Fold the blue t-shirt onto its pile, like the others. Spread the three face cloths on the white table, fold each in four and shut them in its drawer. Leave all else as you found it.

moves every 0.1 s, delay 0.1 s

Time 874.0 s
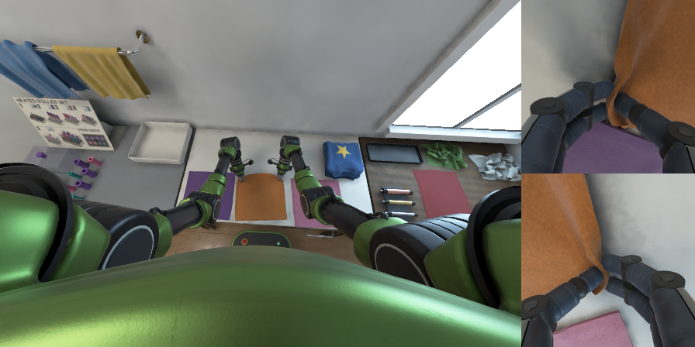C565 R527728352498600501529499596000t500487645i512502647m488503646e546641289 L470728351502600501533500406000t500513645i512497647m488497646e449645286 E503566

R500486493510500500500 L500486492510501500500
R500486491510500500500 L500485491510501500500
R501485490511499501500 L500485490511501500500
R501485487511498502500 L500485488511502499500
R501485485511497502500 L500485486511503499500
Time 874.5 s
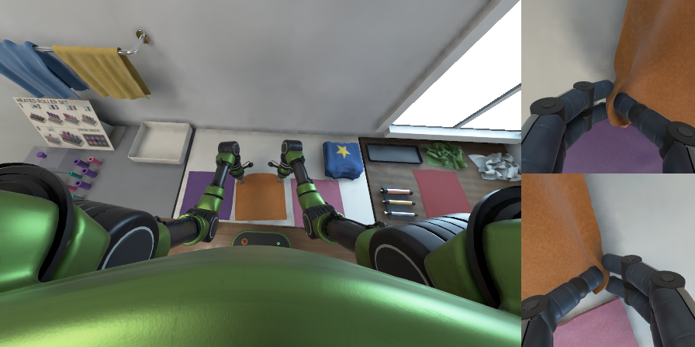C565 R527721349497598517528484595000t500488645i512503647m488503646e549648274 L470721348502598517532515407000t500513645i512497647m488497646e447650272 E503566

R500484483511496502500 L500485484511503498500
R500485482511496502500 L499486482511503499500
R501486481511497502500 L499487480511503498500
R501489480510497502500 L500488479511504498500
R501490479510497502500 L500490479510504499500
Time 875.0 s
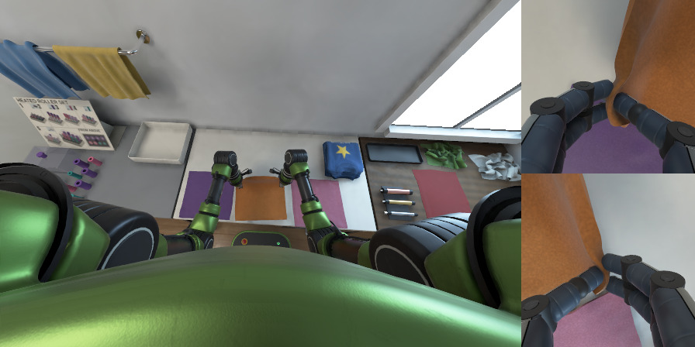C565 R527715342492594534524469592000t500488645i512503647m488503646e552651257 L470715341506594534528531409000t500513645i512496647m488497646e444652255 E503566

R500492478510496501500 L500492478510504500500
R500494477511495501500 L499494477510504500500
R501495476511495500500 L500495476511505500500
R501496474510495500500 L500495475511506500500
R501496473510495500500 L500496473510506501500
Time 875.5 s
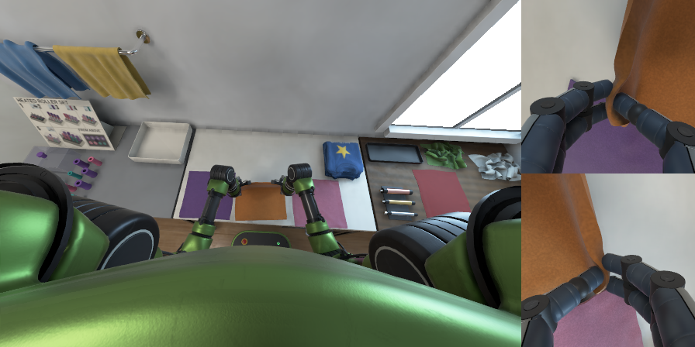C565 R527711333488587548518455587000t500488644i512503647m488503646e555652239 L470711331509587548522545414000t500512645i512496647m488497646e440651238 E503566

R500497473510494500500 L500497473510505501500
R501499473510494500500 L500499473510505501500
R501500473510495500500 L499500473510505500500
R501504473511495499500 L499504473510505500500
R501507473511495499500 L499507473510506501500
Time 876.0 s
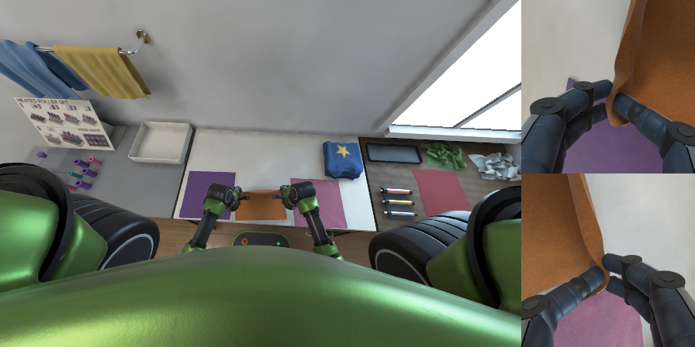C565 R527711321484579559511442581000t500488644i512503647m488503646e561648222 L470711320513579560515558420000t500512645i512496647m488497646e433646221 E503566

R500511473510494499500 L500511473510506501500
R500513474510495500500 L500513473510506501500
R501514474510495499500 L499514474510505502500
R501515475510495499500 L499515475510505502500
R501515477509495499500 L500515477509504502500
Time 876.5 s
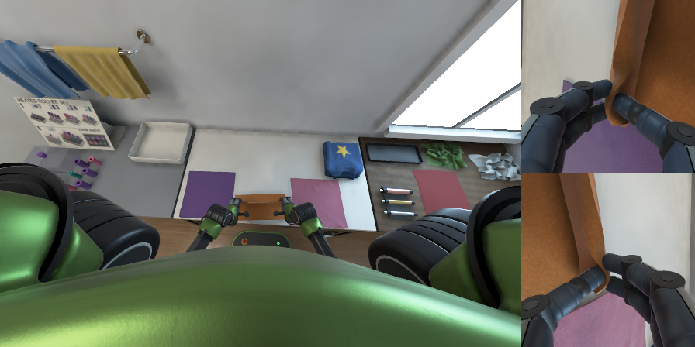C565 R527716310480569570504429571000t500488644i512503647m488503646e569642208 L470716309517569570507570429000t500512645i512496647m488497646e422639210 E503566

R501516479508496499500 L500515479508504502500
R501515482506497498500 L500514482507503501500
R500513485506498499500 L499514484506502501500
R500511487505499499500 L500512487505501501500
R500510489504499500500 L500510489504501501500
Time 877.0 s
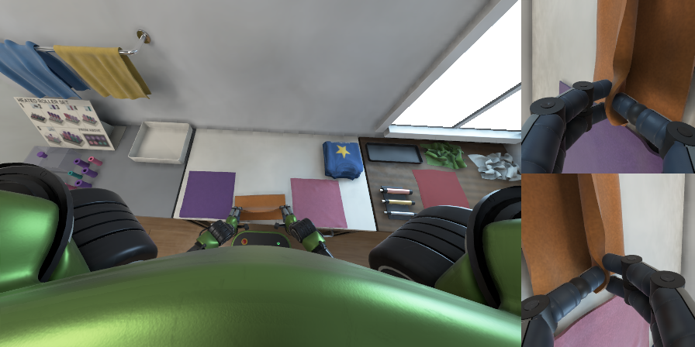C565 R527722302477561576499422562000t500489644i512503647m488503646e580637205 L470722300519561577502578438000t500512644i512496648m488497646e405634214 E503566

R500508492503500500500 L500507492503501500500
R501506494503500500500 L500505494503500500500
hold
L500502498
hold
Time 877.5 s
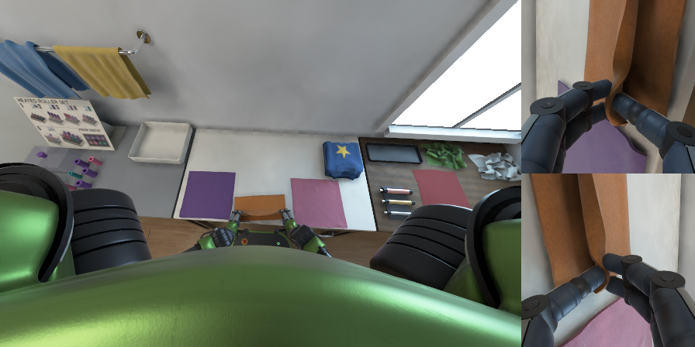C565 R527725299477557579499419559000t500489644i512503647m488503646e587636207 L470725297519557580502581441000t500512644i512496648m488497646e397634224 E503566

L500500500
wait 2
R500500500t500523488m500482490 Li500521488
Rt500516492i500488492m500490494 Lt500483492i500513492m500510494
Rt500501499i500505498m500506499 Lt500498498i500496497m500494499
Rt500491501i500516499m500516500 Lt500509501i500485499m500484500
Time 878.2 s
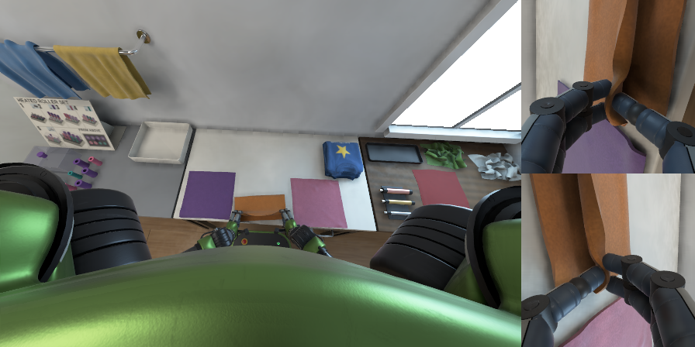C565 R527725298477557579499419559000t500489644i512503647m488503646e587636207 L470725297519557580502581441000t500512644i512495647m488496646e397634224 E503566

Rt500488502i500517500m500517501 Lt500511501i500484499m500484500
Rt500489502i500515501m500514501 Lt500512502i500486501m500486501
Rt500495501i500506501m500506501 Lt500505501i500494501m500494501
Rt500499500i500501500m500501500 Lt500501500i500499500m500499500
Lt500499500i500501500
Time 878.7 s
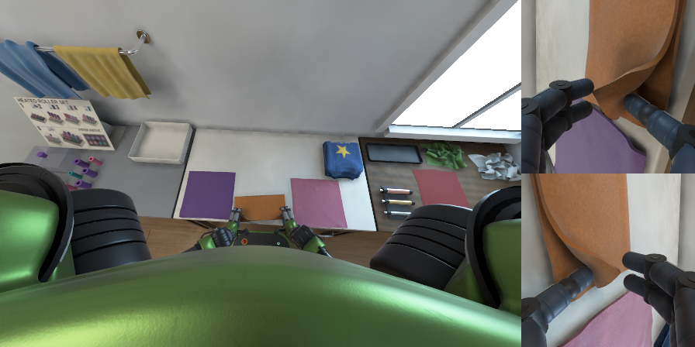C565 R527725298477557579498419559026t500478646i512521647m488521647e587636207 L470725297519557580502581441026t500522645i512479647m488479646e396634224 E503566

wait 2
R501500497499500500500 L499500497499500500500
R501500494498500500500 L499500494498500500500
R502499489496501500500 L498499489496500500500
R503498486495501500500 L498499486495500500500
R504498485494501499500 L497498484494500501500
R504498485494500499500 L497497485494499501500
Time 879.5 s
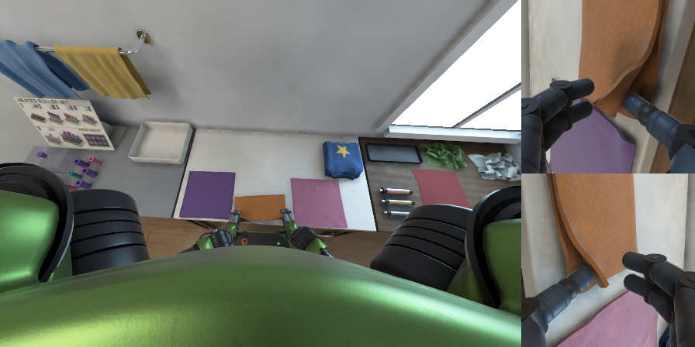C565 R528725294478561576499422563026t500478646i512521647m488521647e590635207 L469725293519561577502578437026t500522646i512479647m488479646e394633226 E503566

R503497489493500499500 L497497489493499501500
R503496492493501499500 L497496493493499500500
R502493497493501499500 L498493496492499501500
R502489499492501499500 L499489498492499501500
R501483501492502498500 L500483501492499501500
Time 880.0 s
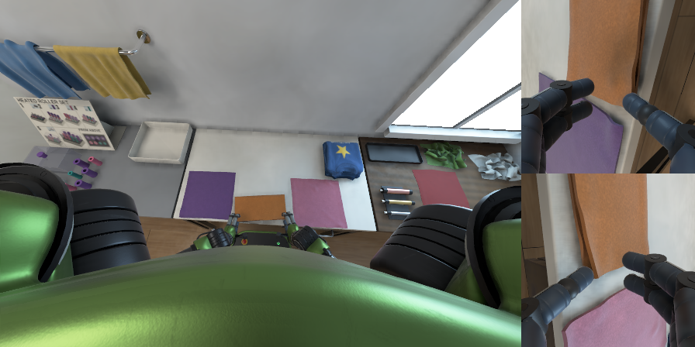C565 R530723290480569569498429571026t500478646i512521647m488521647e590633205 L468723289517570570502571429026t500522646i512479647m488479646e392631224 E503566

R501478502492502498500 L499478502491498501500
R501474503492502498500 L499475503492498502500
R501474504492501498500 L499474504492498502500
R501478505494501498500 L499478504494499502500
R500483504496501499500 L499483504496499501500
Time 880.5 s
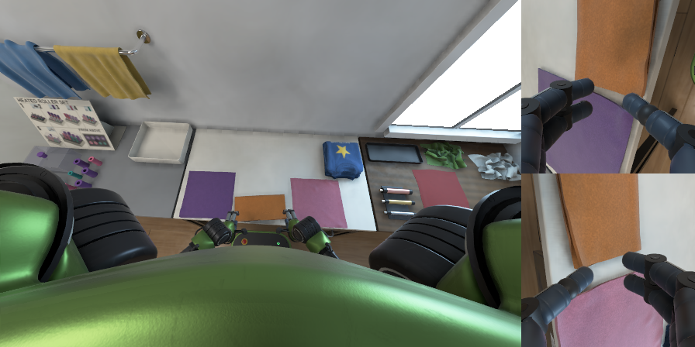C565 R530713291484578560498439579026t500478646i512521647m488521647e584634201 L467713289514578561502561421026t500522646i512479647m488479646e401631212 E503566

L500490503
R500496501499500500500 L500496501499500500500
hold
L500500500
hold
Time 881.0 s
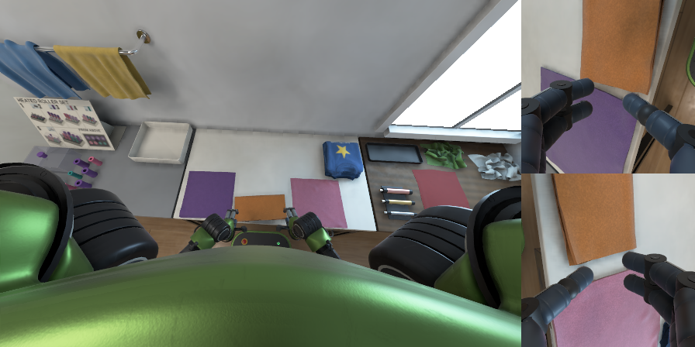C565 R530709292484580558498441581026t500478646i512521647m488521647e581635201 L467709290513580558502559419026t500522646i512479647m488479646e405631209 E503566

B499500500
B491500500
B477500501
B463500502
B455500502
B455500502
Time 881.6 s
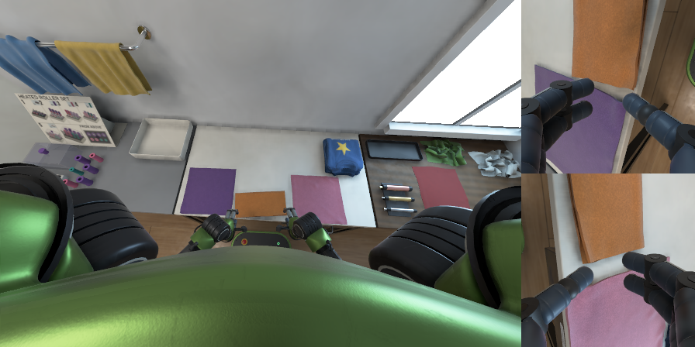C566 R530710290484580558498441581026t500478646i512521647m488521647e581635198 L467710288513581558502558419026t500522646i512479647m488479646e404631206 E503566

B461500502
L501501504 B474500502
hold
hold
hold
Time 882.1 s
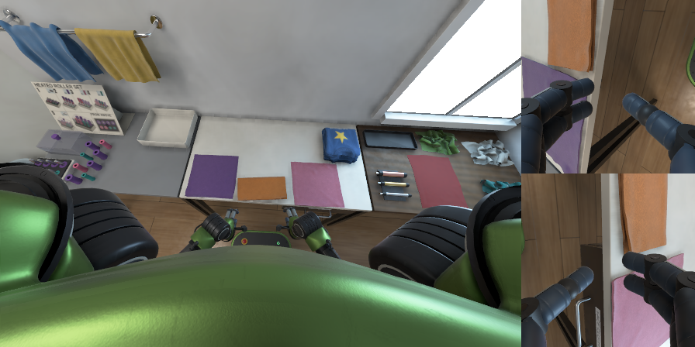C565 R530709294484579559498440580026t500478646i512521647m488521647e581635205 L467709292513580559502559420026t500522646i512479647m488479646e406632213 E503566

hold
hold
hold
hold
hold
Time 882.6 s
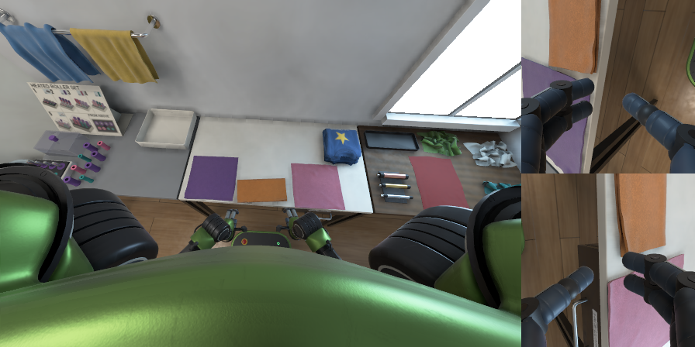C565 R530709292484580558498441581026t500478646i512521647m488521647e581635201 L467709290513580559502559419026t500522646i512479647m488479646e405631209 E503566

hold
Lt500501500i500499500m500499500
R502500503 L502499503499498500500t500506500i500494500m500494500
R504499503 L504498505498497499500
R506498506500501500500 L508497509497494499500i500495500
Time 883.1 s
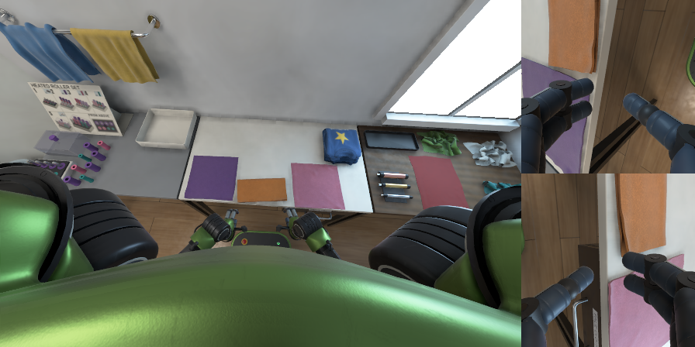C565 R530709291484580558498441581026t500478646i512521647m488521647e581635201 L467709290513580558502558419029t500524646i512478647m488477646e405632209 E503566

R508497509500502499500 L510497513496492499500t500502500
R511497513 L513496517494490499500
R513497515500502499500 L516496521493488498500
R516496517500502499500 L519496524492485497500
R518495519500503499500 L522496526491483497500
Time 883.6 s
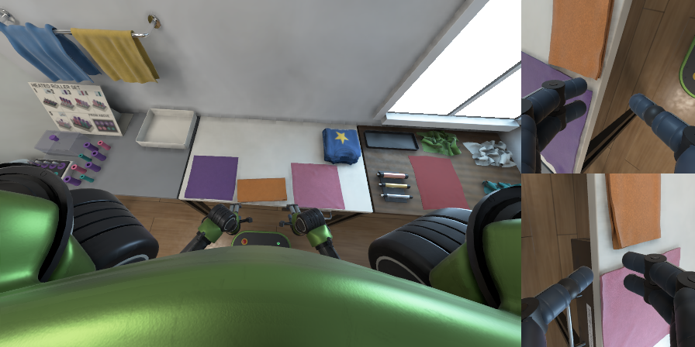C565 R535708296486580558499441581026t500478646i512521647m488521647e573636199 L472708296507584554515552416038t500528646i512473647m488473646e413638215 E503566

R519495520500503498500 L524496526490482497500
R519496521500503498500 L525496527490482497500
R519496521499503498500 L525497526490482497500
R519496521499504498500 L525498525490482497500
R519496521 L525498523490482497500
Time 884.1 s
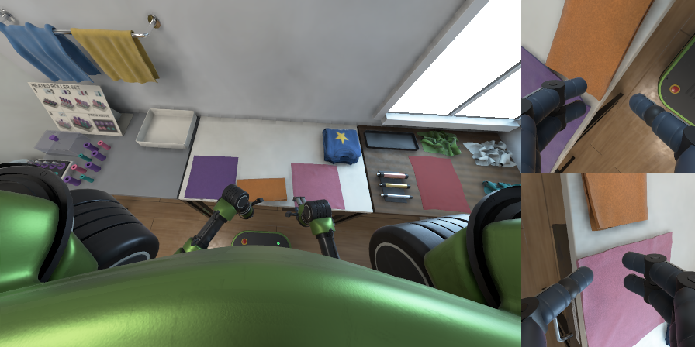C565 R543706305490580559502441581026t500478646i512521647m488521647e560640202 L482706308498591541540539417038t500528646i512473647m488473646e426647229 E503566

R519496521500503499500 L525498522490482497500
R519496521 L526499520490482496500
R519496521500502499500 L527499519491481496500
R520496520500501499500 L527500518493481496500
R520496521 L527501517495480497500
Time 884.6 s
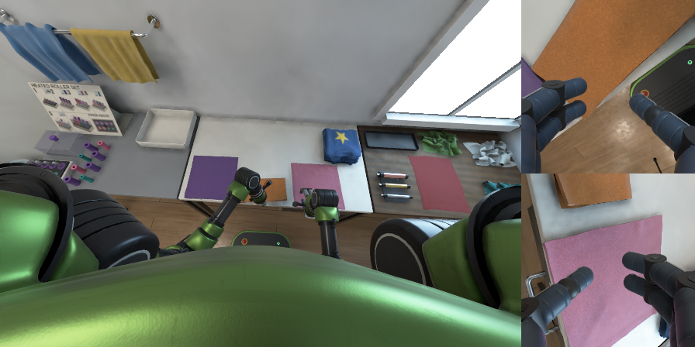C565 R552705315493581558504442581026t500478646i512521647m488521647e552644210 L494706317493597525565523428038t500528646i512473647m488473646e438651245 E503566

R519497520 L527503516496480497500
R519497520 L528504515496479497500
R519497520 L528505515496479497500
R519496521 L528506514497480497500
R519496521 L528507513497480497500
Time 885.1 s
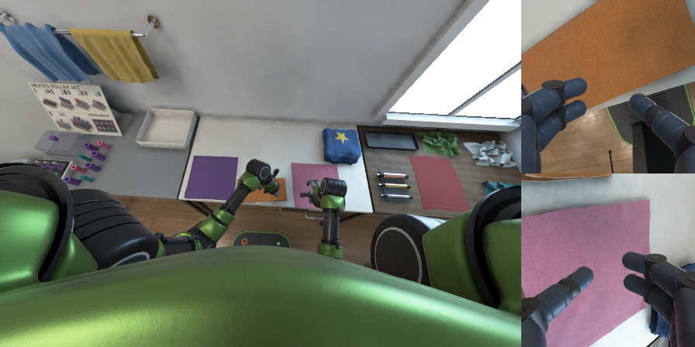C565 R561703324494581559504442581026t500478646i512521647m488521647e549648221 L507708325490599514586516451038t500528646i512473647m488473646e446652256 E503566

R519497520 L529507512497480497500
R519497519 L529508512497480497500
R518497519 L529509511497480497500
R517497518 L526509509497481498500
R515497516 L524509507498483498500
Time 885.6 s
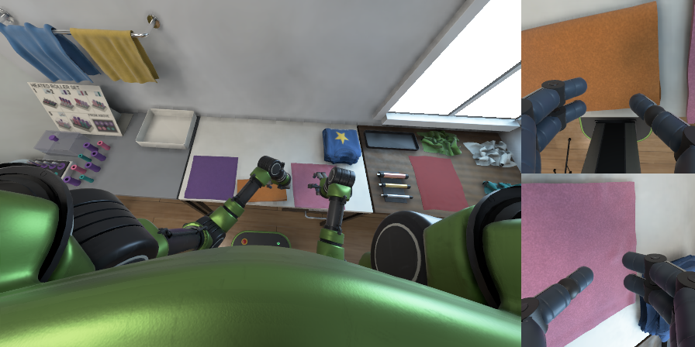C565 R569702334494581559504442581026t500478646i512521647m488521647e549651232 L520712330491599505597510480038t500528646i512473647m488473646e453651264 E503566

R513497513 L520507505498486498500
R510498511 L516506504499489498500
R508498508 L512504503499492498500
R505499505 L509504501499494499500
R502499503 L505502500
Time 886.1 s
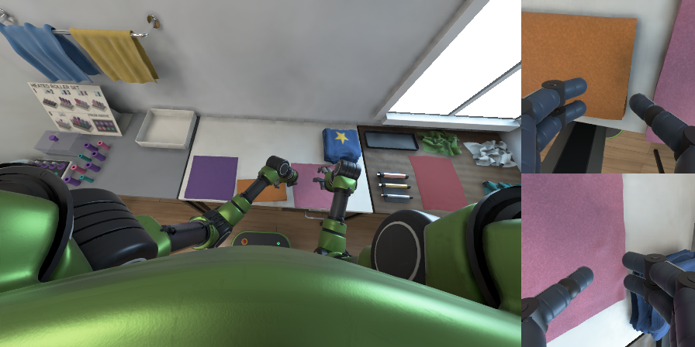C565 R575702340494581559504442581026t500478646i512521647m488521647e551652240 L529715333492600500600508501038t500528646i512473647m488473646e458649269 E503566

L502500500
hold
hold
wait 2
R499499498
L498499498
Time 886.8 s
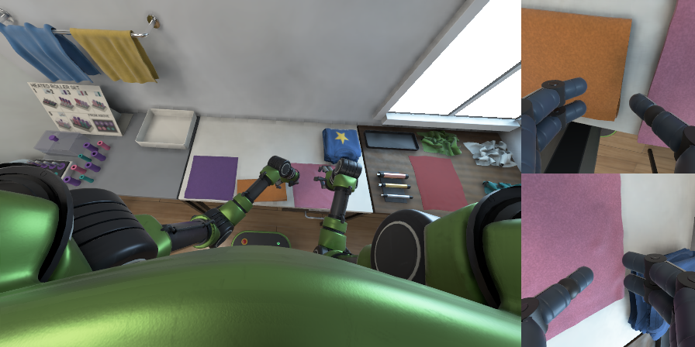C565 R576701341494581559504442581026t500478646i512521647m488521647e551652241 L530716333493600499600507504038t500528646i512473647m488473646e459649270 E503566

R499498498
hold
hold
hold
L500502499
L500505499
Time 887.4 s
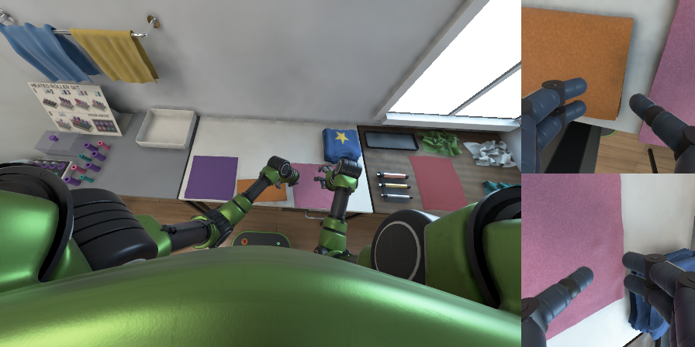C565 R576701341494581559504442581026t500478646i512521647m488521647e551652241 L530716333493600499600507504038t500528646i512473647m488473646e459649269 E503566

L500510499
L499514499500500501500
L499516499
L499516499
L500517499500500501500
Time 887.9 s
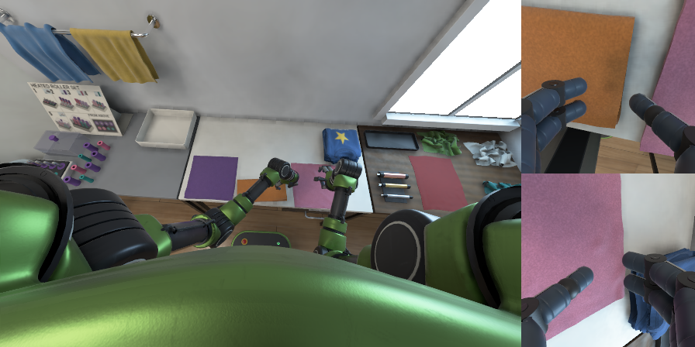C565 R576701341494581559504442581026t500478646i512521647m488521647e551652241 L530721333492600499600508504038t500528646i512473647m488473646e460649270 E503566

L499517499
L499517500501500501500
L499515499
L500513499
L500509499500500501500
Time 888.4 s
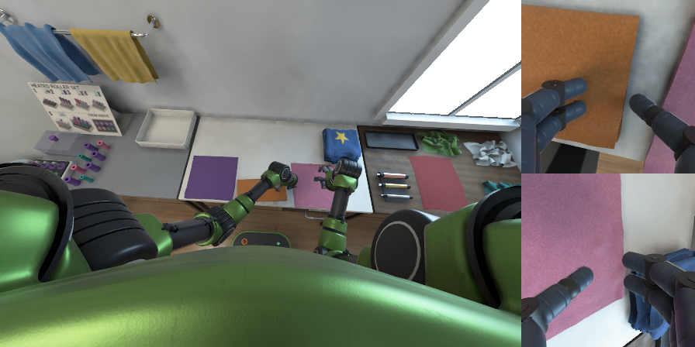C565 R576701341494581559504442581026t500478646i512521647m488521647e551652241 L530729333490600499599510504038t500528646i512473647m488473646e461648272 E503566

L499505499
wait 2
Li500501500
Lt500502501
Lt500497500i500505500m500504500
Lt500496500m500505500
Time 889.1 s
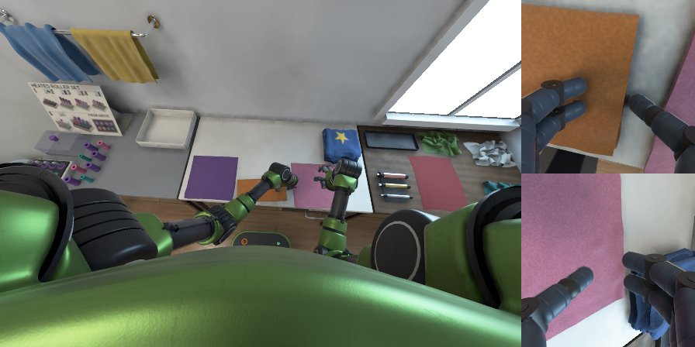C565 R576701341494581559504442581026t500478646i512521647m488521647e551652241 L531730333490599499599510504038t500527645i512472647m488472646e462648273 E503566

Li500505500
Lt500496500i500505500m500505500
Lt500496500i500505500m500505500
Lt500496500i500505500
Lt500496500i500505500m500505500
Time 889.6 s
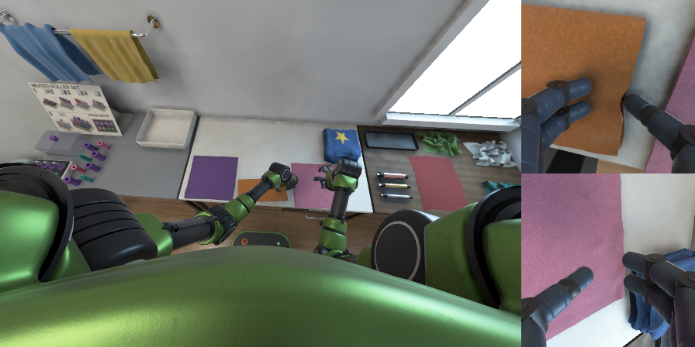C565 R576701341494581559504442581026t500478646i512521647m488521647e551652241 L530730333490599499599510504028t500523645i512477647m488477646e462648273 E503566

Lt500496500i500506500m500505500
Lt500496500m500505500
Lt500496500i500506500m500505500
Lt500495500i500501500m500506500
Lt500495500
Lt500498499i500503499m500502499
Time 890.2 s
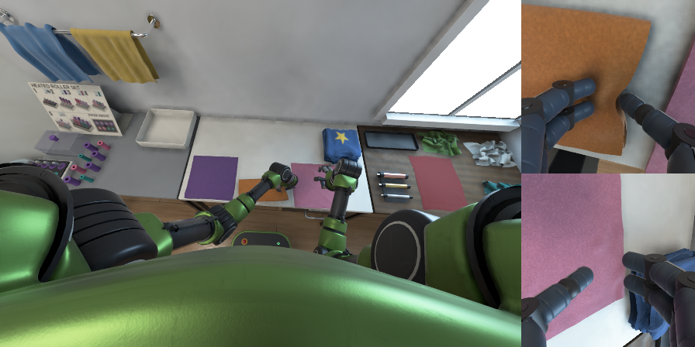C565 R576701341494581559504442581026t500478646i512521647m488521647e551652241 L530730334489599499599511504021t500519646i512480647m488480647e462648273 E503566

Lt500490496i500512497m500510497
Lt500482491i500518494m500517494
Lt500477488i500521492m500521492
Li500517493
Lt500486493
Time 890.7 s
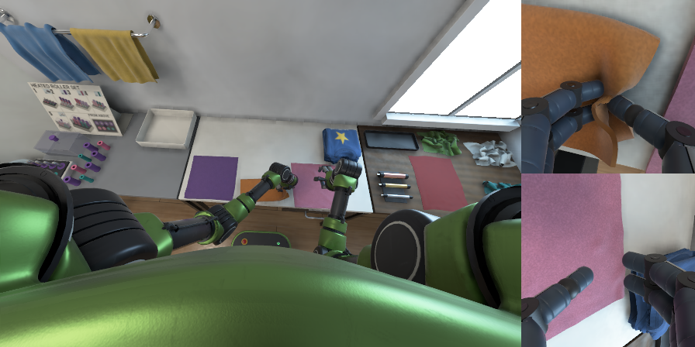C565 R576701341494581559504442581026t500478646i512521647m488521647e551652241 L530731333489599499599511504000t500506641i512489645m488490644e462648273 E503566

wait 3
L499501499500500499500t500486493
L499499498500500498500
L498496498500500497500i500516494m500514494
L497493498500500496500
L496489499500500495500
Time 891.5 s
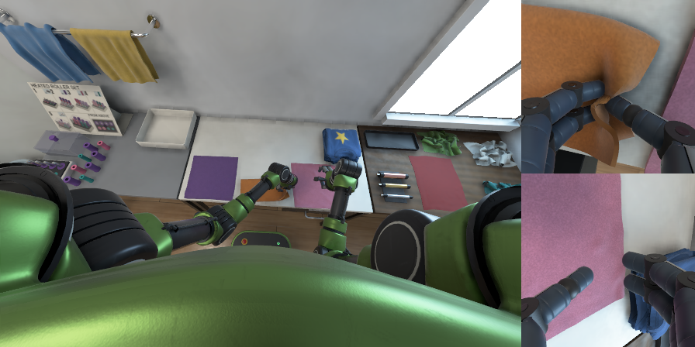C565 R576701341494581559504442581026t500478646i512521647m488521647e551652241 L530730333491600499600509504000t500506641i512489645m488490644e461648272 E503566

L496487499500500495500i500516493m500514494
L494486499500500494500t500485492
L493485499500500493500
L491483500500500492500
L489483499501500491500
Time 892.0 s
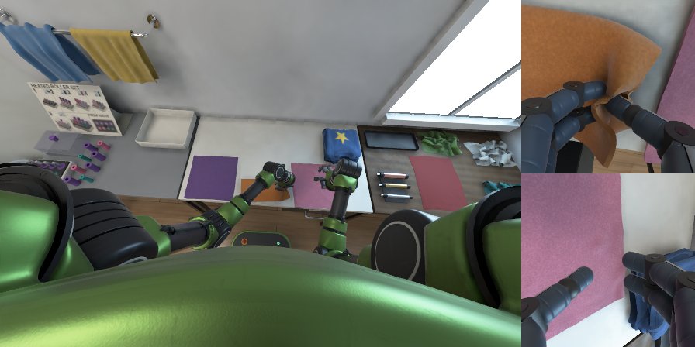C565 R576701341494581559504442581026t500478646i512521647m488521647e551652241 L528725333500600499600500504000t500506641i512490645m488492644e456650268 E503566

L486482499501500491500
L483483498500500491500
L481484499500500491500
L479485499500500491500
L478487499500500491500
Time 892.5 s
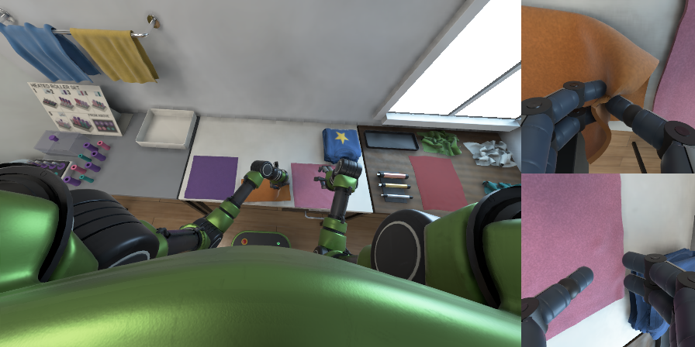C565 R576701341494581559504442581026t500478646i512521647m488521647e551652241 L522717333514599500599486504000t500506641i512490645m488492644e449651262 E503566

L478490499500500491500
L478492498501500491500
L477493498501500492500
L476494498500500492500
L476495499500500492500
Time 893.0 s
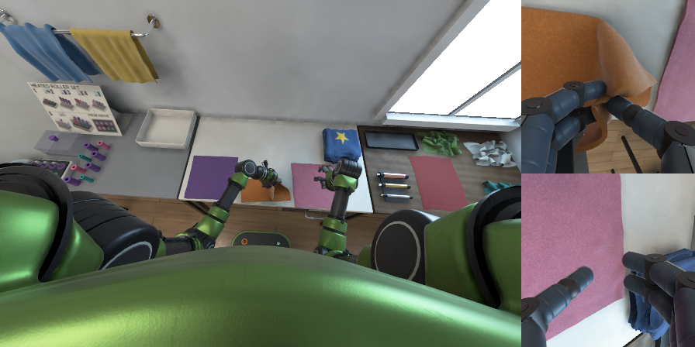C565 R576701341494581559504442581026t500478646i512521647m488521647e551652241 L513712333528596501596472504000t500506641i512490645m488492644e444652254 E503566

L475497499500500492500
L475497499501500493500
L475499499500500493500
L476500498500500493500
L476503499500500493500
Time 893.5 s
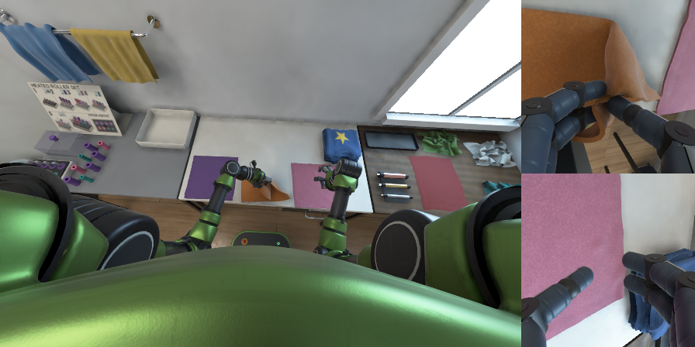C565 R576701341494581559504442581026t500478646i512521647m488521647e551652241 L502710333539592501592461504000t500506641i512490645m488492644e442652249 E503566

L476506498500500494500
L476508498500500494500t500484492
L478509498500500494500
L485506499m500513494
Li500516493
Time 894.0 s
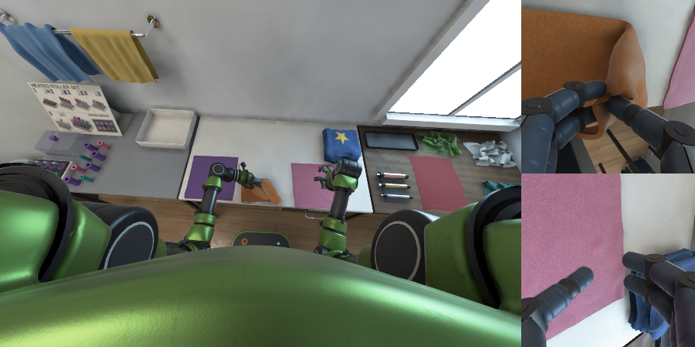C565 R576701341494581559504442581026t500478646i512521647m488521647e551652241 L491713332549587501587451504000t500506642i512490645m488492644e443652247 E503566

hold
hold
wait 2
L500500499
L501500499
hold
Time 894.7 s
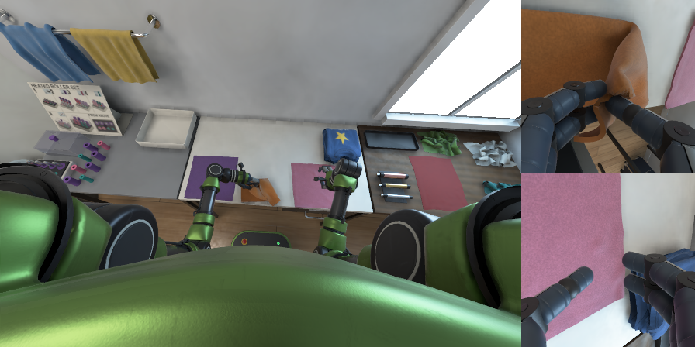C565 R576701341494581559504442581026t500478646i512521647m488521647e551652241 L490714332550587501587450504000t500506642i512490645m488492644e443652248 E503566

hold
hold
L498500500500500499500
L495501501501501498500
L492503503501502497500
L489504504500503497500
